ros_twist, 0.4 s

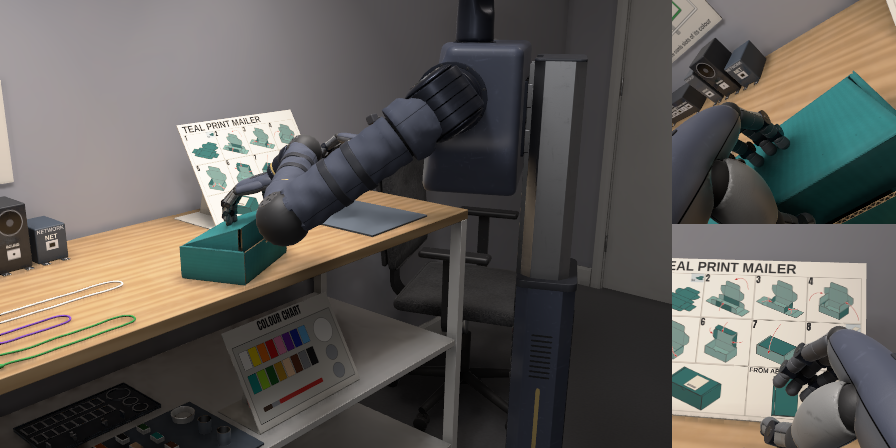R 490 -433 1015, 65 33 -68, 71 -58 39, 28, tips 15 25 124, 21 68 125, 4 69 125, -12 68 122, -28 71 109. L 530 -6 963, 20 -1 -98, -98 2 -20, 64, tips 15 -8 124, 21 -85 125, 4 -88 125, -13 -82 122, -28 -83 109. Base. Camera -121 1450 1418, 28 -92 -28, -96 -29 -1

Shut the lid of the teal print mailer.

right_twist: {linear: {x: 0.006, y: -0.256, z: 0.008}, angular: {x: -0.54, y: 0.45, z: 0.38}}
right_gripper: {position: 0.029}
right_thumb: {thumb_x: 0.000, thumb_y: 0.000, thumb_z: 0.000}
right_index: {index_x: 0.000, index_y: 0.000, index_z: 0.000}
right_middle: {middle_x: 0.000, middle_y: 0.000, middle_z: 0.000}
right_ring: {ring_x: 0.000, ring_y: 0.000, ring_z: 0.000}
right_little: {little_x: 0.000, little_y: 0.000, little_z: 0.000}
left_twist: {linear: {x: -0.015, y: 0.001, z: -0.018}, angular: {x: 0.02, y: 0.48, z: -0.01}}
left_gripper: {position: 0.053}
left_thumb: {thumb_x: -0.002, thumb_y: -0.005, thumb_z: 0.000}
left_index: {index_x: 0.000, index_y: 0.004, index_z: 0.000}
left_middle: {middle_x: 0.000, middle_y: 0.000, middle_z: 0.000}
left_ring: {ring_x: 0.000, ring_y: 0.000, ring_z: 0.000}
left_little: {little_x: 0.000, little_y: 0.000, little_z: 0.000}
cmd_vel: {linear: {x: 0.000, y: 0.000}, angular: {z: 0.000}}
